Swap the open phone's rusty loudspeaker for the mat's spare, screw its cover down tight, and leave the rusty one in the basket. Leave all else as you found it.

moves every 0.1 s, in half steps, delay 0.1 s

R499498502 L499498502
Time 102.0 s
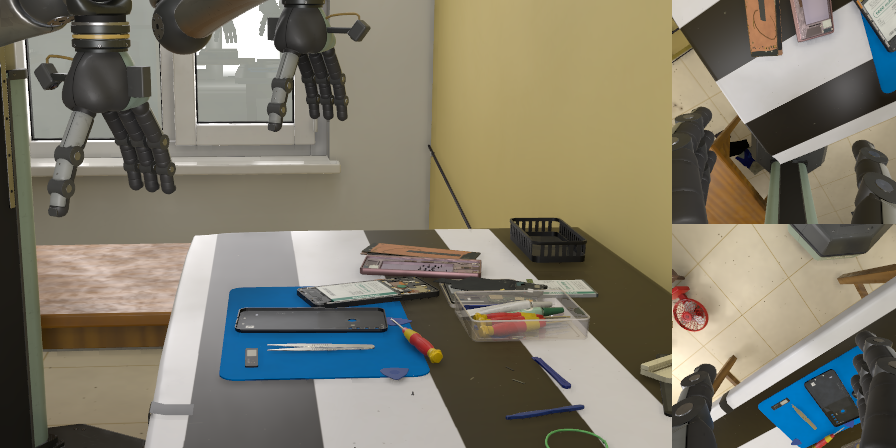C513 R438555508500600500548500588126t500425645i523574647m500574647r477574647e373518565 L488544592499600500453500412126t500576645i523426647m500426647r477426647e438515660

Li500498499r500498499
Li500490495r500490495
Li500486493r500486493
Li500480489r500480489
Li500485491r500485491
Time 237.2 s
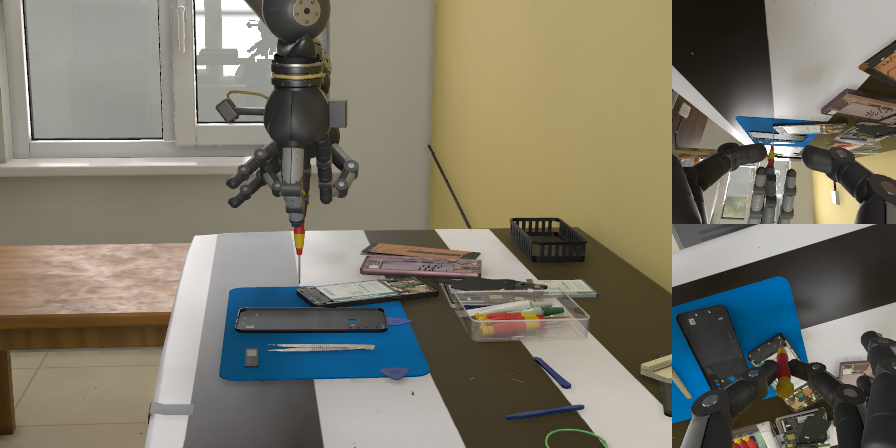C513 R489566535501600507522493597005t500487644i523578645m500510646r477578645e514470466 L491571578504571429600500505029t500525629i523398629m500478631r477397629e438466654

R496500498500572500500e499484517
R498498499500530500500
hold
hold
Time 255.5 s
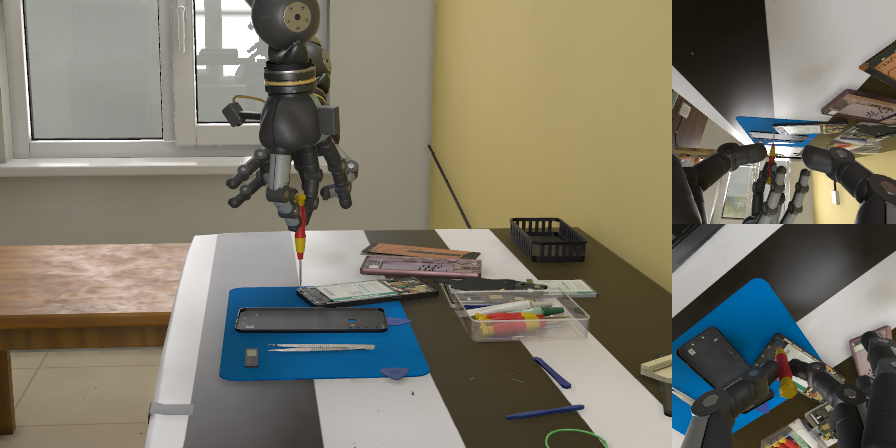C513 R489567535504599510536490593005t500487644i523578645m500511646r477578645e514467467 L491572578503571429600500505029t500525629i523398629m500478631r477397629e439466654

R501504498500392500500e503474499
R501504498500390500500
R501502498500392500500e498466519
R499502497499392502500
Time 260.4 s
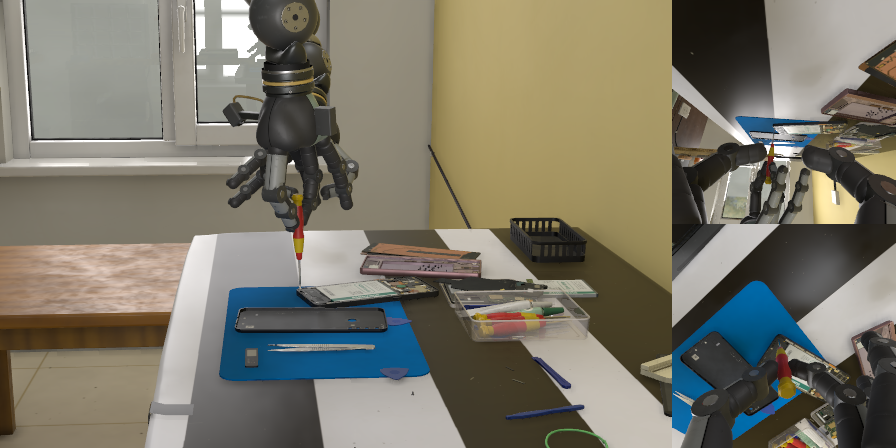C513 R488567535503600510531490595005t500487644i523578645m500510646r477578645e514467467 L491571578504571429600500505029t500525629i523398629m500478631r477397629e438466654

R502504496500384500500e503470499
R502504496500386500500
R502504496498384499500e498466521
R499504497497386501500
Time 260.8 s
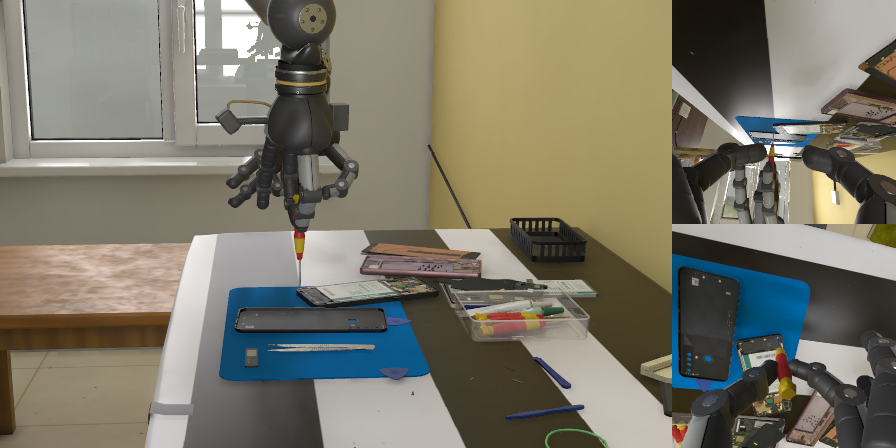C513 R488567535496599509458490590005t500487644i523578645m500510646r477578645e514461467 L491571578504571429600500505029t500525629i523398629m500478631r477397629e438466654

R499504497499386502500e493464532
R501504498499386502500
R501504498500386500500
R501504498500384500500e488478538
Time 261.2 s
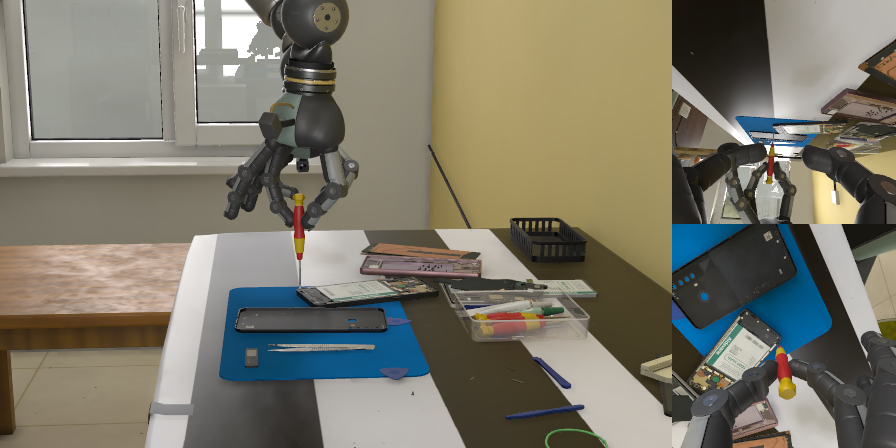C513 R489567535491600502402490518005t500487644i523578645m500510646r477578645e512451476 L491572578503571429600500505029t500525629i523398629m500478631r477397629e438466654

R499504497498384499500e490498535 Le500504500
R498504499497386501500e493514525
R496504498497384501500e495518522
R499504497500384500500e494514519
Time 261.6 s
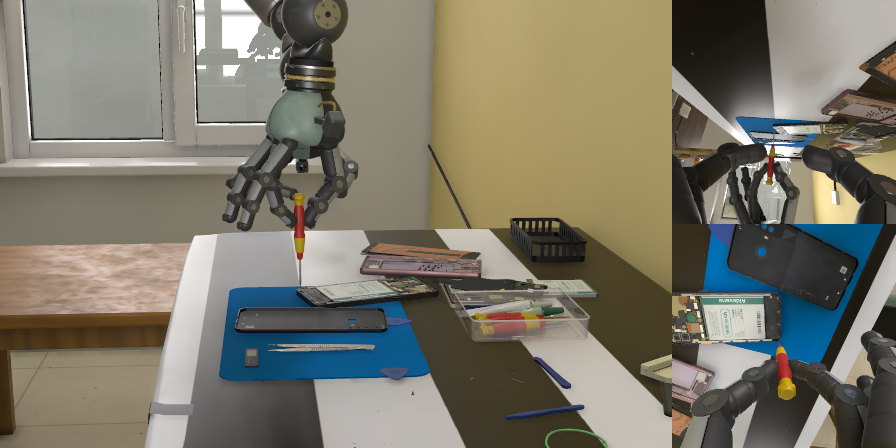C513 R489567535492600495416490446005t500487644i523578645m500510646r477578645e511451480 L491572578504571429600500505029t500525629i523398629m500478631r477397629e438466654

R496504498500386500500e491518520
R496504498498386499500e496526514
R496504498498386499500e496512515
R499504497497384501500e496504514
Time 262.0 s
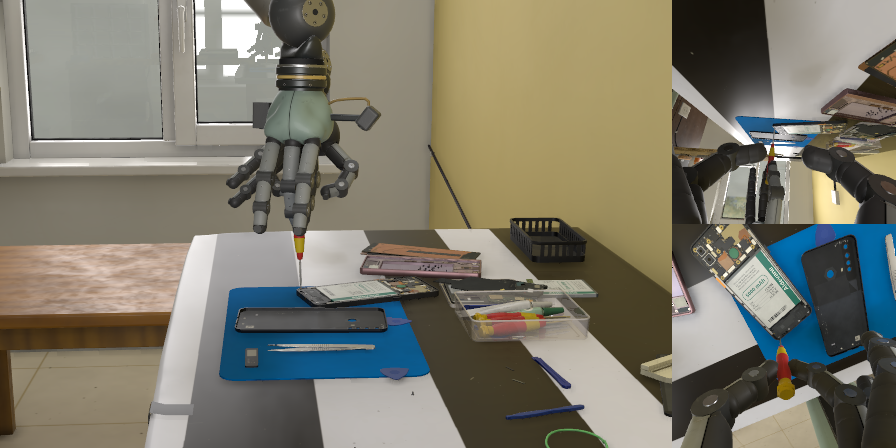C513 R489567535500600491495491401005t500487644i523578645m500510646r477578645e509454484 L491571578504571429600500505029t500525629i523398629m500478631r477397629e438466654

R497504497497384501500e500514504
R497504497500392500500
R497504497500432500500
R499502497
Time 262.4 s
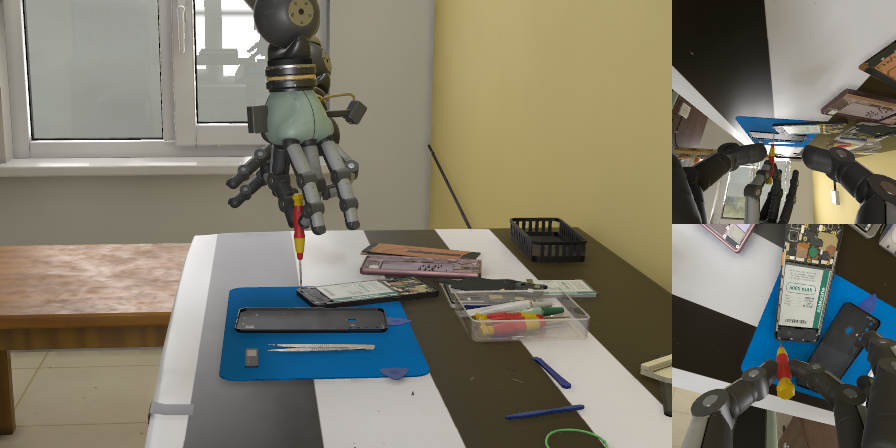C513 R489567535506600493562490422005t500487644i523578645m500510645r477578645e509454485 L491571578504571429600500505029t500525629i523398629m500478631r477397629e438466654

R499494497
R499486497
R499480497
R497480497
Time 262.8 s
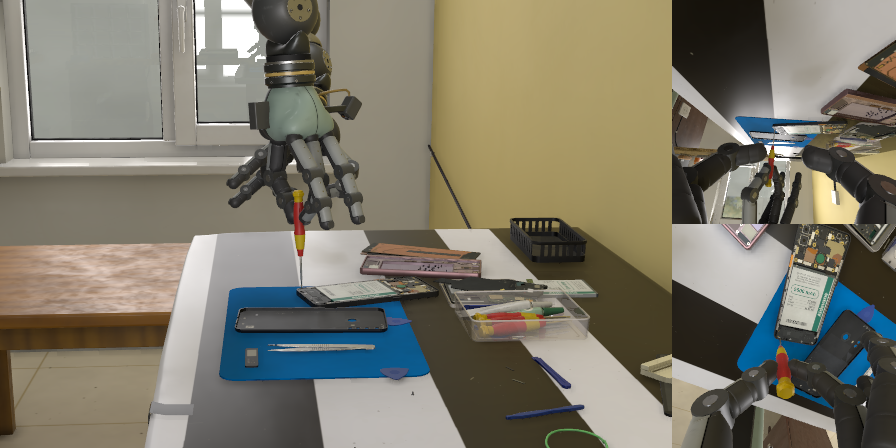C513 R489566535506600493563490423005t500487644i523578645m500510646r477578645e509453485 L491572578503571429600500505029t500525629i523398629m500478631r477397629e438466654

hold
hold
hold
R512498503502542501500
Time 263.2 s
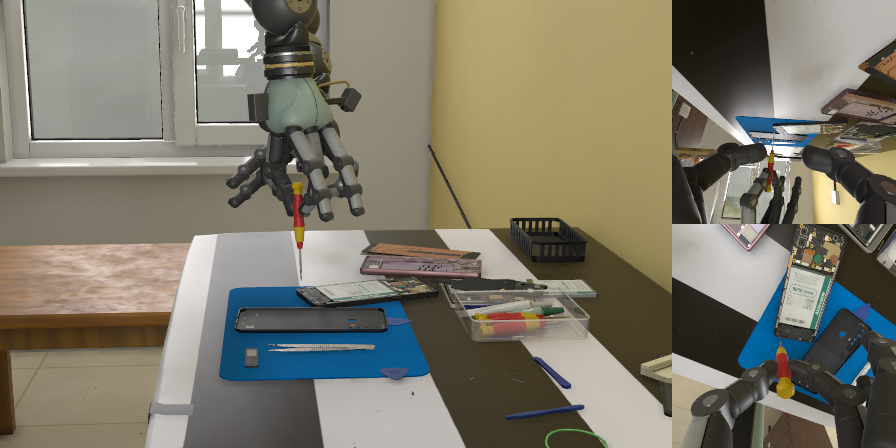C513 R489564535506600493563490423005t500487644i523578645m500510646r477578645e509451485 L491571578504571429600500505029t500525629i523398629m500478631r477397629e438466654

R527496507502584501500t500518491m500470482
R539498510502600501500
R545500513503598499500
R549502512503598499500e505524487
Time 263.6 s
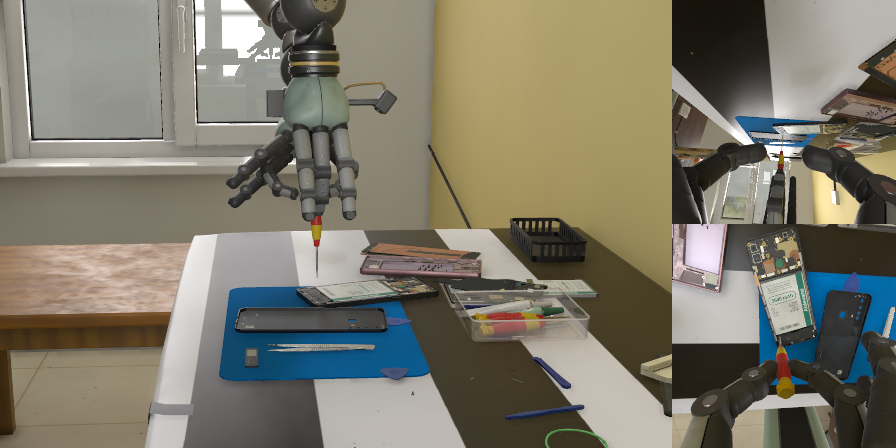C513 R495564537501600491510491401005t500487644i523578645m500510646r477578645e510455482 L491571578504571429600500505029t500525629i523398629m500478631r477397629e438466654

R551504513503600499500e503514493
R549504512503600497500e503518493
R545504511503598497500e504528486
R537506509503598497500e502516494
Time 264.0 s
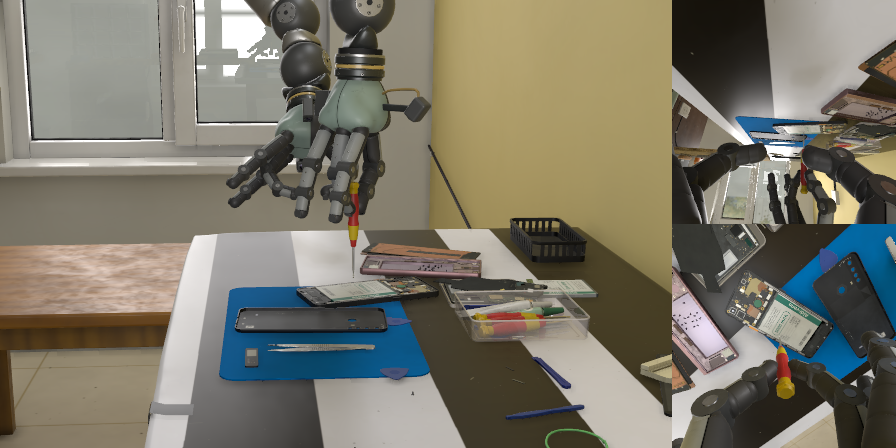C513 R506564540496600494439493421005t500487644i523578645m500510646r477578645e511460479 L491571579504571429600500505029t500525629i523398629m500478631r477397629e438466654

R528508505503594499500e502512494
R514502504503558499500
R503502499
R498498499501502498500
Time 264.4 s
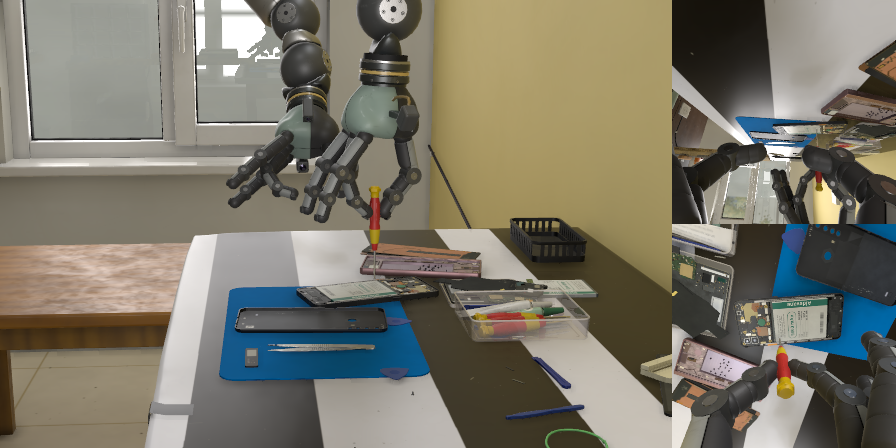C513 R512566542494600499407494463005t500487644i523578645m500510646r477578645e512463476 L491572578503571429600500505029t500525629i523398629m500478631r477397629e438466654

R498498499
hold
hold
R502500496
R502502494
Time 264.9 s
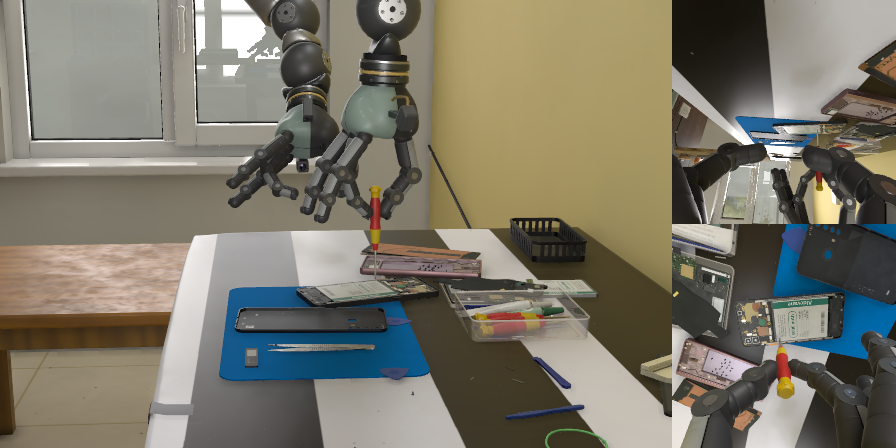C513 R512566542494600499407494463005t500487644i523578645m500510646r477578645e512463476 L491571578504571429600500505029t500525629i523398629m500478631r477397629e438466654

R504502495
R504500500
R504500500
R503500499
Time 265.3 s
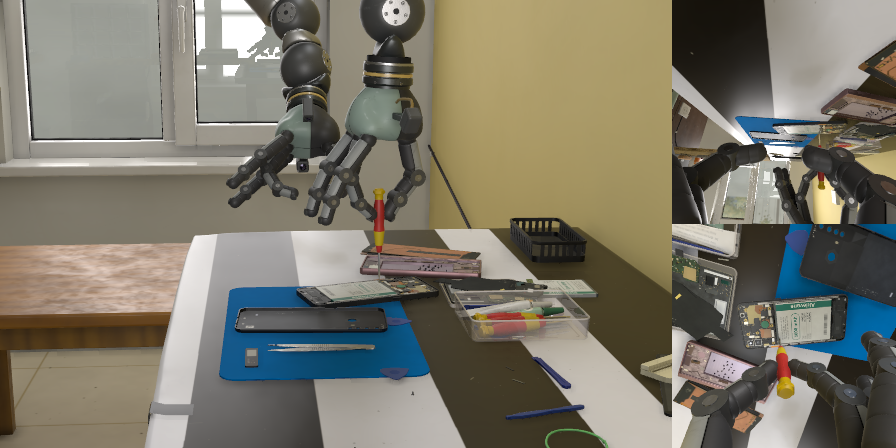C513 R513567542494600499407494463005t500487644i523578645m500510646r477578645e512463476 L491571578504571429600500505029t500525629i523398629m500478631r477397629e438466654

R503500499
R502500501
hold
hold
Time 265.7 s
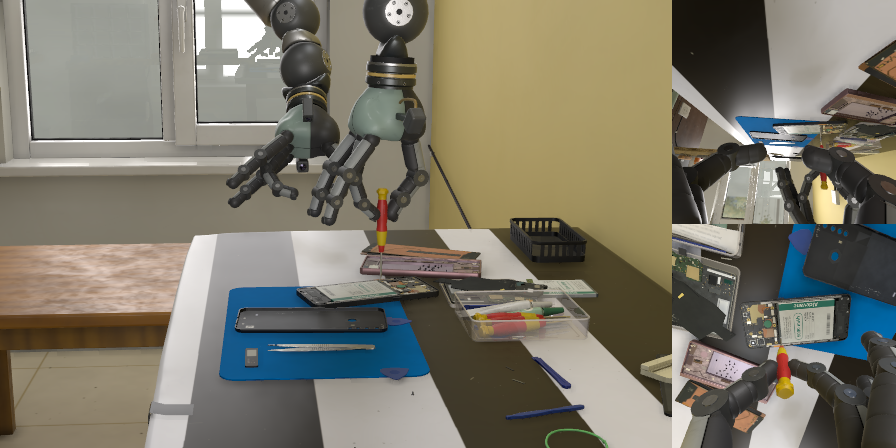C513 R514567542494600499407494463005t500487644i523578645m500510646r477578645e512463477 L491571578504571429600500505029t500525629i523398629m500478631r477397629e438466654

R499500497
hold
Rt500519491m500471483
hold
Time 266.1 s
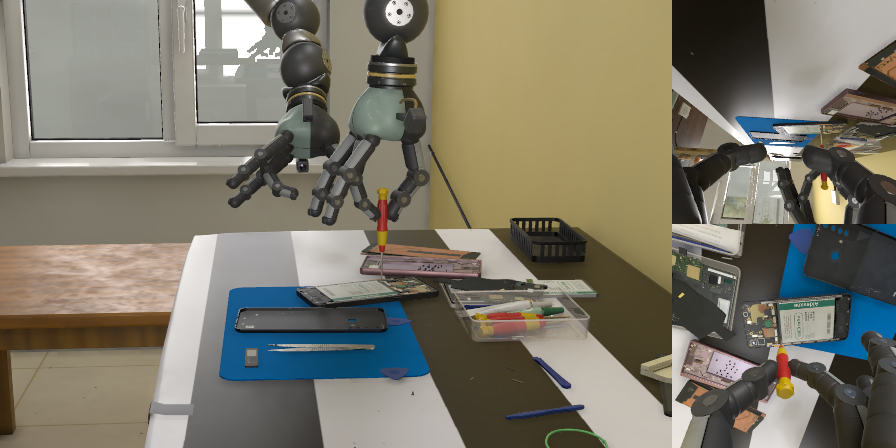C513 R514567542494600499407494463005t500487644i523578645m500510646r477578645e512463477 L491572578504571429600500505029t500525629i523398629m500478631r477397629e438466654

hold
hold
hold
hold
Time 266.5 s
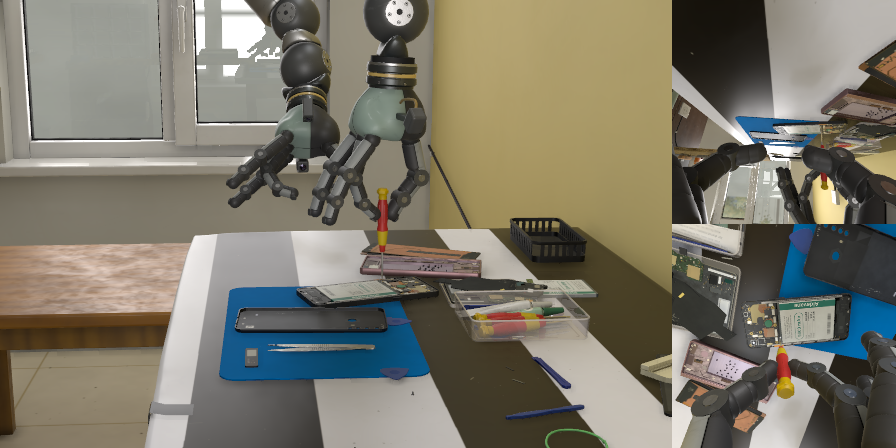C513 R514567542494600499407494463005t500487644i523578645m500510646r477578645e512463477 L491572578504571429600500505029t500525629i523398629m500478631r477397629e438466654

hold
R499504497
R499508497
hold
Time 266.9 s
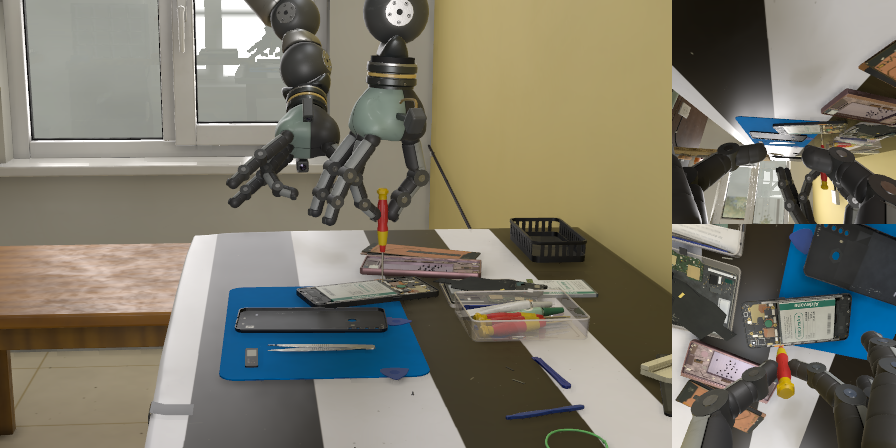C513 R514567542494600499407494463005t500487644i523578645m500510646r477578645e512463477 L491572578504571429600500505029t500525629i523398629m500478631r477397629e438466654

hold
hold
R497498497
R497496497
R494496498
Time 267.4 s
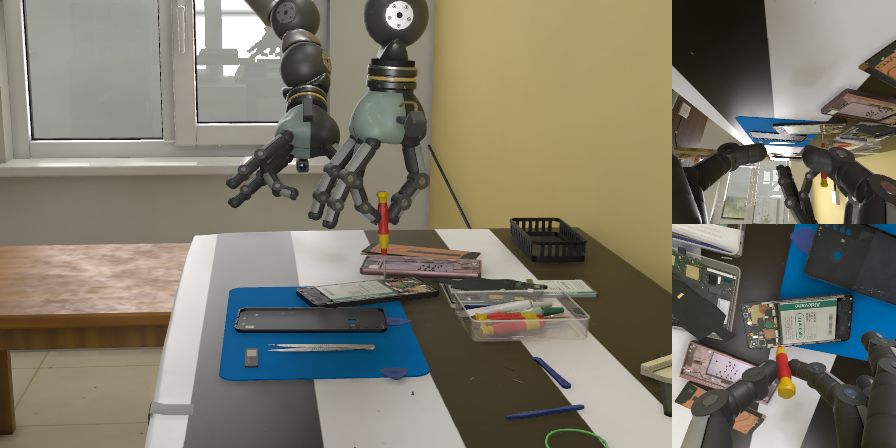C513 R514568542494600499407494463005t500487644i523578645m500510646r477578645e512464477 L491572578504571429600500505029t500525629i523398629m500478631r477397629e438466654

R494496498
hold
R497498497
hold
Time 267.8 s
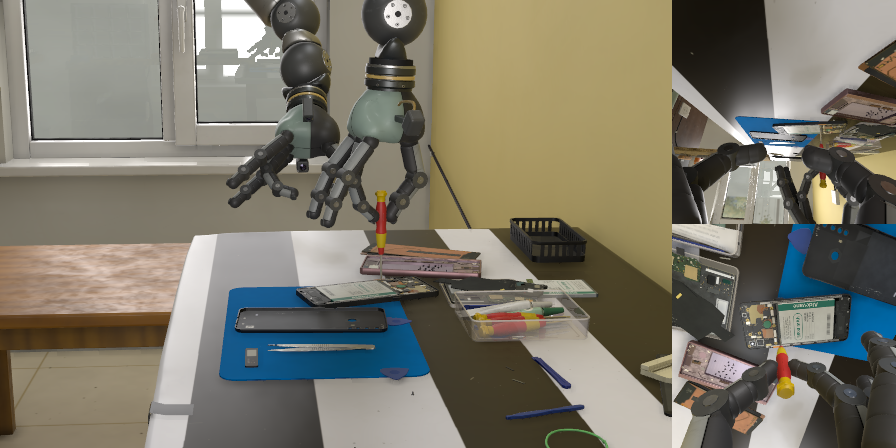C513 R513567542494600499407494463005t500487644i523578645m500510646r477578645e512464477 L491571578504571429600500505029t500525629i523398629m500478631r477397629e438466654

hold
hold
hold
hold
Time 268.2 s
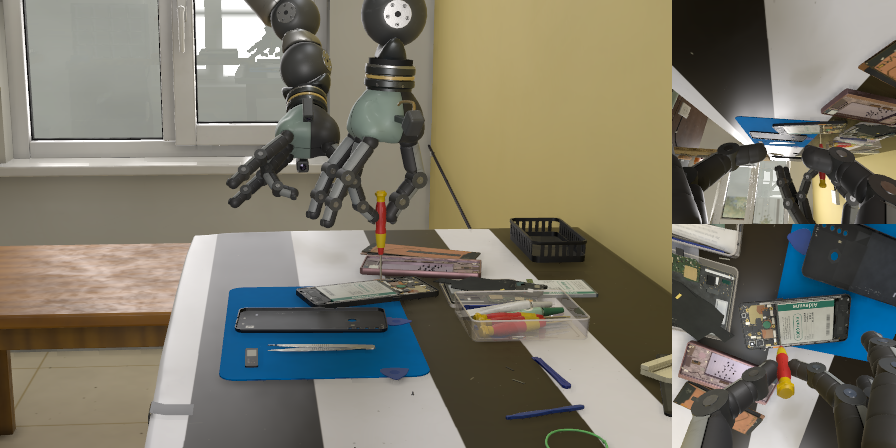C513 R513567542494600499407494463005t500487644i523578645m500510646r477578645e512464476 L491572578504571429600500505029t500525629i523398629m500478631r477397629e438466654

hold
hold
hold
R500496500
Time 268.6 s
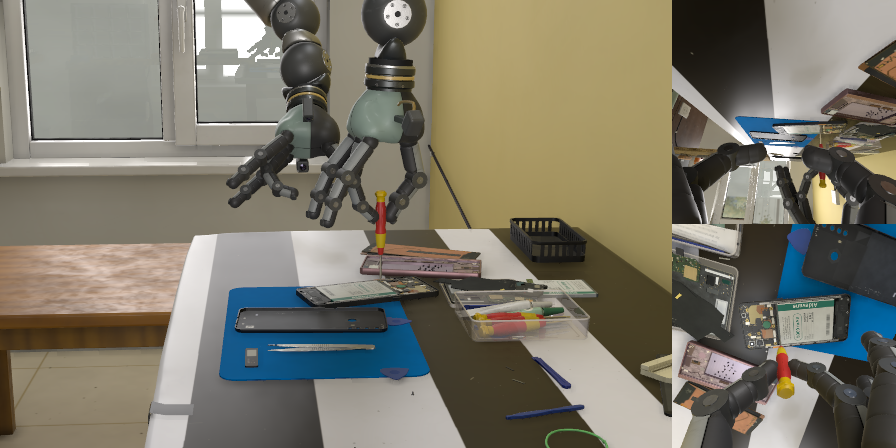C513 R513567542494600499407494463005t500487644i523578645m500510646r477578645e512464476 L491572578504571429600500505029t500525629i523398629m500478631r477397629e438466654

R502496501
hold
R499498497
hold
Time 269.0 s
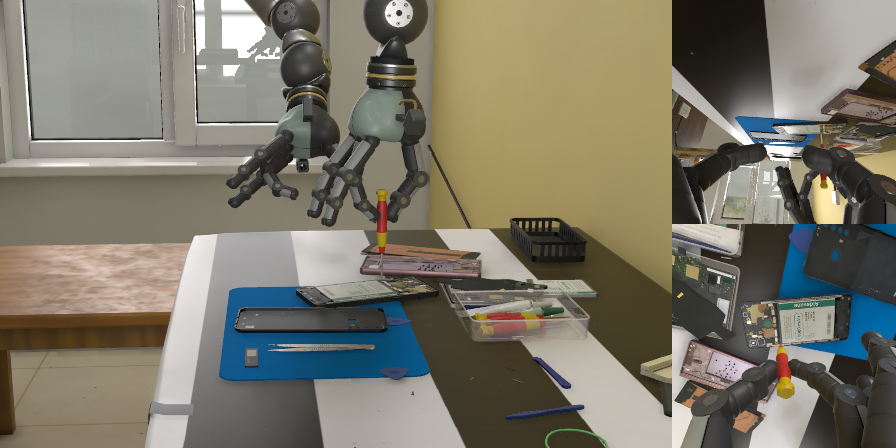C513 R514567542494600499407494463005t500487644i523578645m500510646r477578645e512464477 L491572578504571429600500505029t500525629i523398629m500478631r477397629e438466654

hold
hold
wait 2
R501498498
hold
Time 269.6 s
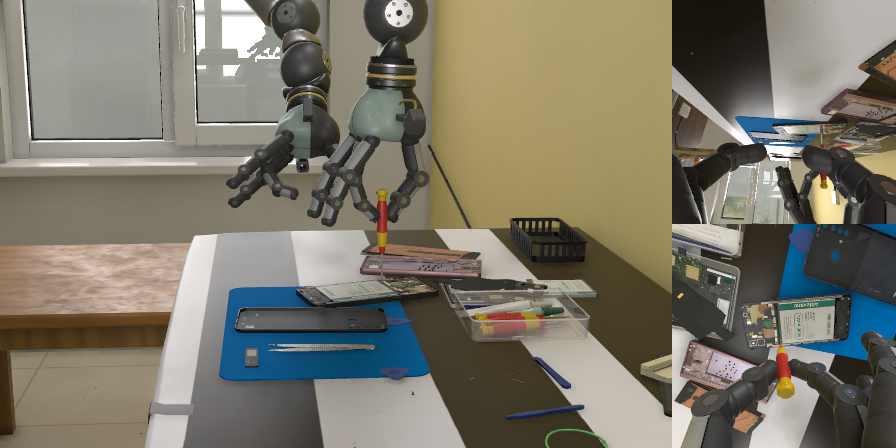C513 R514567542494600499407494463005t500487644i523578645m500510646r477578645e512464477 L491572578504571429600500505029t500525629i523398629m500478631r477397629e438466654

hold
hold
R496498498
hold
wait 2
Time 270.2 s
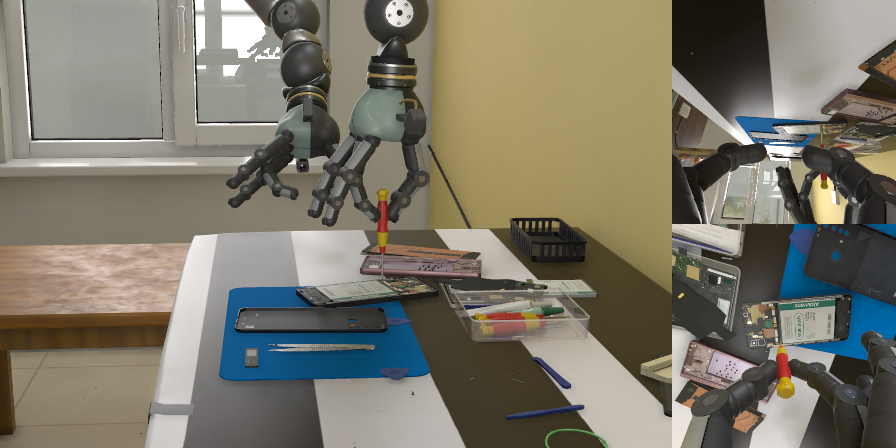C513 R514567542494600499407494463005t500487644i523578645m500510646r477578645e512464477 L491572578504571429600500505029t500525629i523398629m500478631r477397629e438466654

R499502497
R497504497
hold
hold
hold
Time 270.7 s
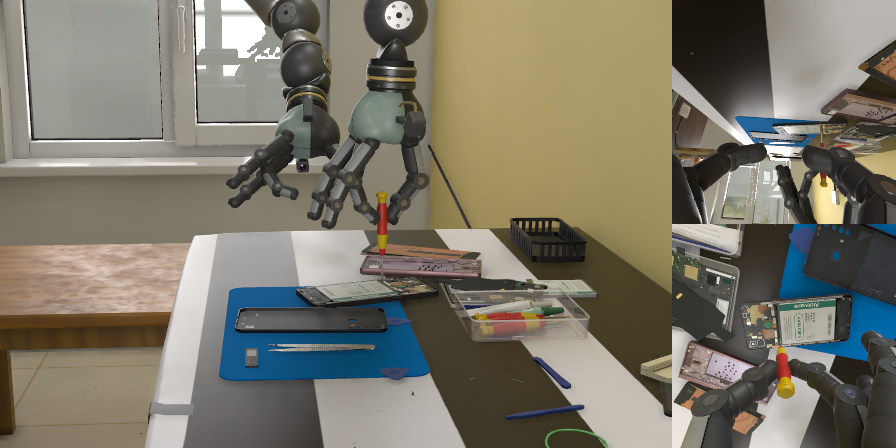C513 R514568542494600499407494463005t500487644i523578645m500510646r477578645e512464477 L491572578504571429600500505029t500525629i523398629m500478631r477397629e438466654

R498502499
R498504499
hold
hold
hold
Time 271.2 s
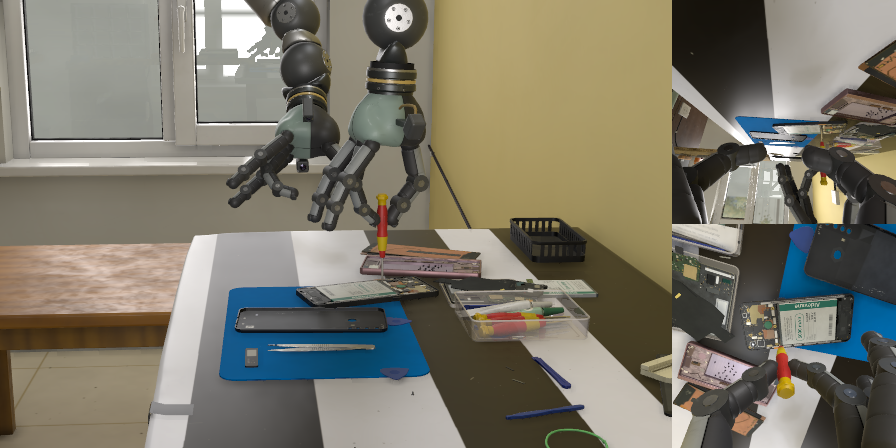C513 R514569542494600499407494463005t500487644i523578645m500510646r477578645e512464477 L491572578504571429600500505029t500525629i523398629m500478631r477397629e438466654

R500498496
R501498494
R501498492
R501498492
R501498494
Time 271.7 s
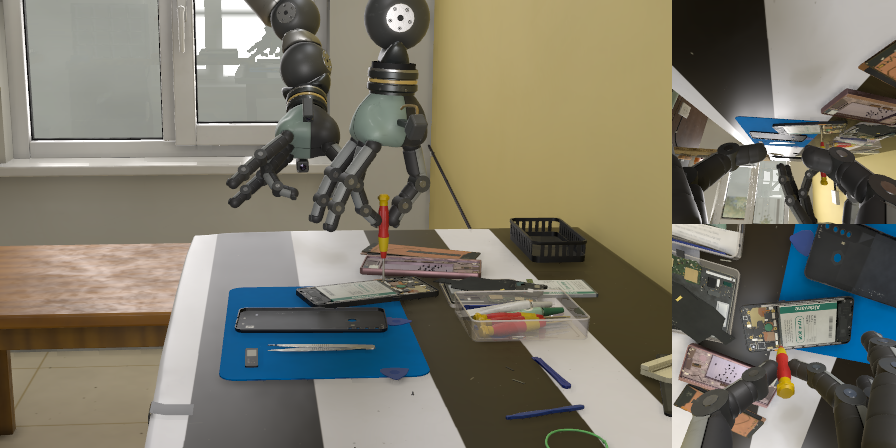C513 R514569541494600499407494463005t500487644i523578645m500510646r477578645e512464476 L491572578504571429600500505029t500525629i523398629m500478631r477397629e438466654

R500496496m500471484
R499492497
R498490499
R499486497
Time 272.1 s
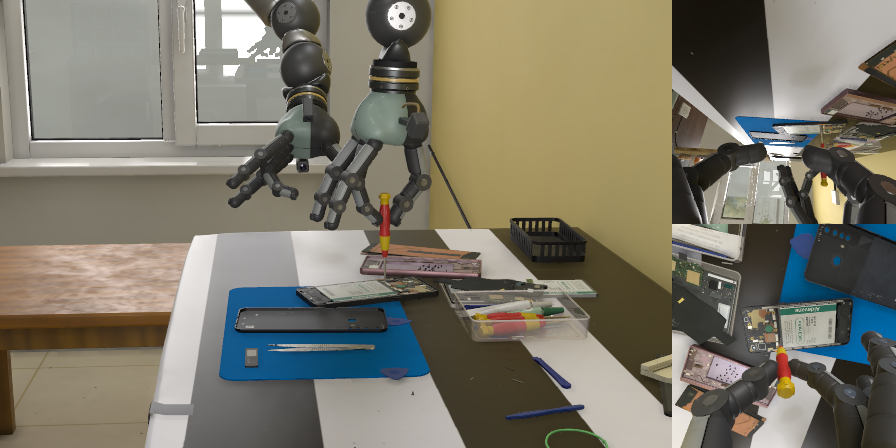C513 R515568541494600499407494463006t500487644i523578645m500510646r477578645e512464476 L491572578504571429600500505029t500525629i523398629m500478631r477397629e438466654

R499484497
R499488497
hold
R498498499
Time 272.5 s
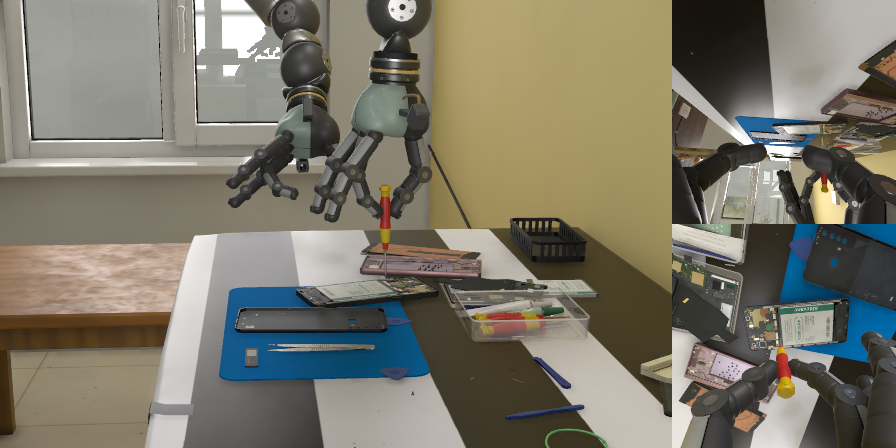C513 R515566541494600499407494463006t500487644i523578645m500510646r477578645e512462475 L491572578504571429600500505029t500525629i523398629m500478631r477397629e438466654

hold
R496498498500508500500
R489498495500546500500e501508487
R480496491500586500500e504506476
R471496486500604500500e506514470
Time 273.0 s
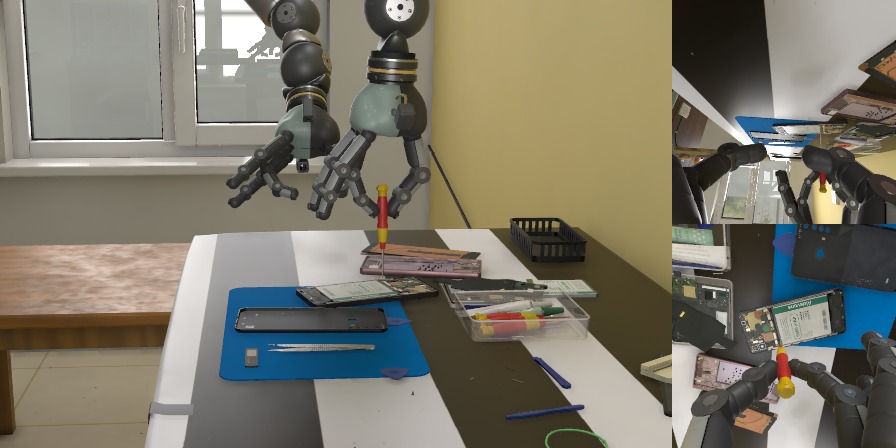C513 R513565540494600500401494486006t500487644i523578645m500510646r477578645e513463474 L491572579503571429600500505029t500525629i523398629m500478631r477397629e438466654

R467496486500608500500e505528467
R461496484502608501500e504536460
R460498483500606500500e501536468
R460500483500606500500e498536473
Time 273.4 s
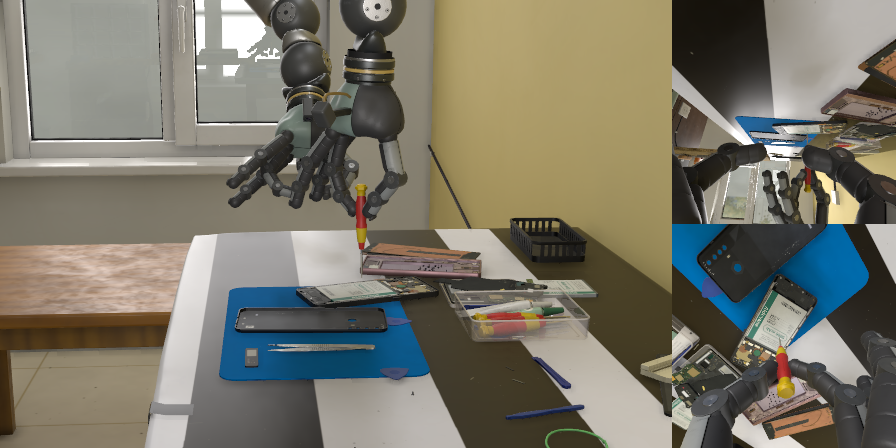C513 R506565537495600505422493562006t500487644i523578645m500510646r477578645e514468466 L491571578504571429600500505029t500525629i523398629m500478631r477397629e438466654

R460500483500604500500e501516478
R460500483500604500500e501504487
R461500484501604498500e503488499
R463502484500606500500e503476508
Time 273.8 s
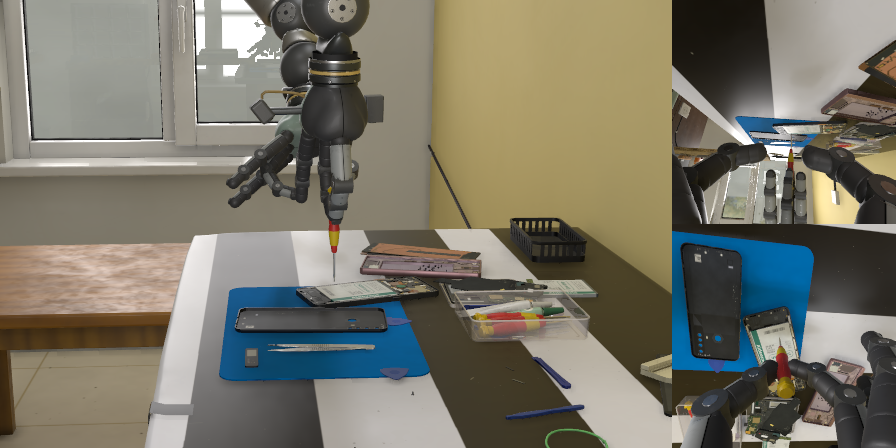C513 R498565534499600507488493599006t500487644i523578645m500510646r477578645e514472462 L491571578504571429600500505029t500525629i523398629m500478631r477397629e438466654

R467502486502604501500e501488509
R472502488502604501500e499492513
R475504487500606500500e499484522
R486500492501576498500e499478522
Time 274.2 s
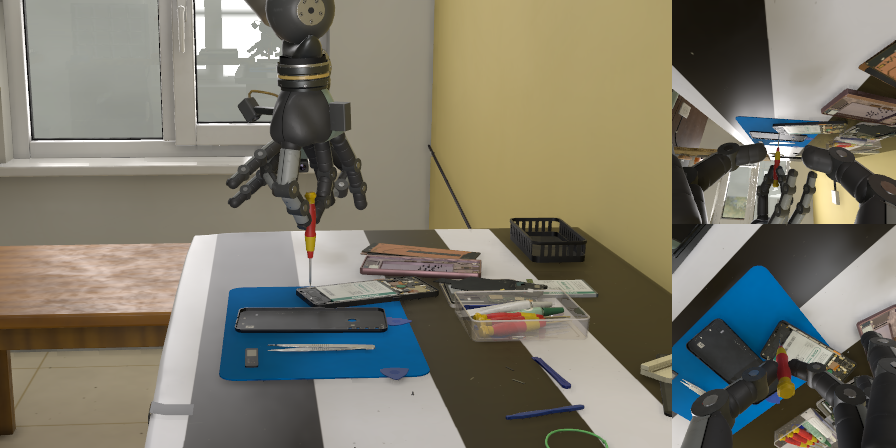C513 R492566531504600506561493579006t500487644i523578645m500510646r477578645e514469463 L491571578503571429600500505029t500525629i523398629m500478631r477397629e438466654

R493500495501534498500e500486511
R496498498500508500500e500494504
Re500496504
hold
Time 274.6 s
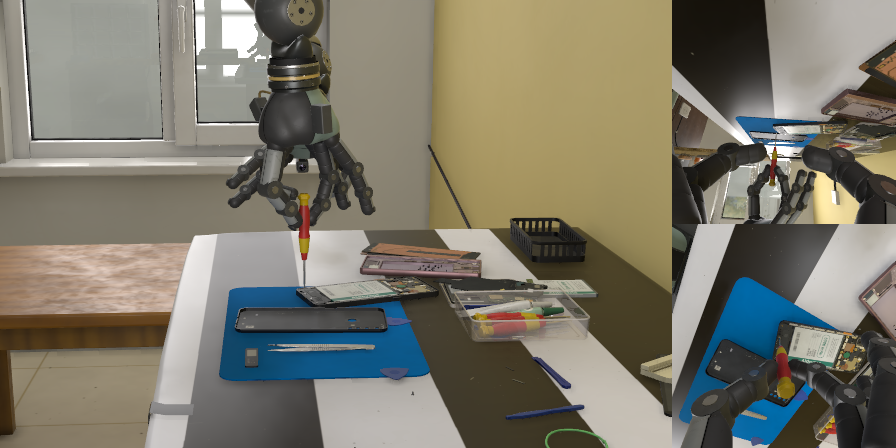C513 R490566531506600504579493561006t500487644i523578645m500510646r477578645e514466467 L491572578503571429600500505029t500525629i523398629m500478631r477397629e438466654

hold
R499502497
R502506496
R502508494
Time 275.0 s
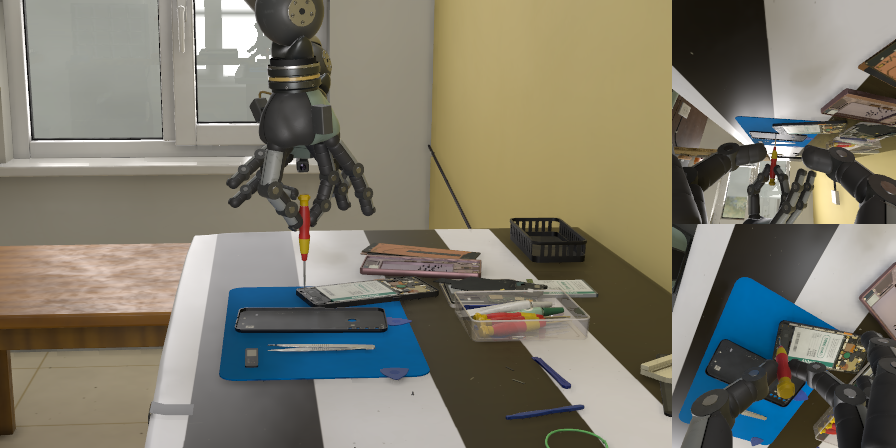C513 R490567531506600504579493561006t500487644i523578645m500510646r477578645e514466467 L491571578504571429600500505029t500525629i523398629m500478631r477397629e438466654

R500508496
R499506497
hold
hold
